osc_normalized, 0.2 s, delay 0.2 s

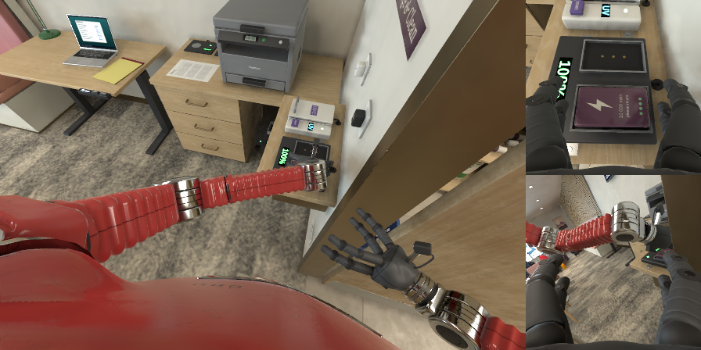R 296 -121 216, 52 85 -7, 76 -50 -41, 126, tips 18 -74 147, 18 74 147, -18 74 147, -18 -74 147. L 581 -21 73, 72 0 -70, 0 -100 0, 126, tips 18 74 147, 18 -74 147, -18 -74 147, -18 74 146. Camera 80 19 698, 54 15 -83, 27 -96 0

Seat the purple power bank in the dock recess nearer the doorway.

[0.000, 0.000, 0.000, 0.000, 0.000, 0.000, -1.00, 0.000, 0.000, 0.000, 0.000, 0.000, 0.000, 0.000, 0.000, 0.000, 0.000, 0.000, 0.000, -0.133, 0.065, 0.189, 0.000, 0.000, 0.000, -1.00, 0.000, 0.000, 0.000, 0.000, 0.000, 0.000, 0.000, 0.000, 0.000, 0.000, 0.000, 0.000]
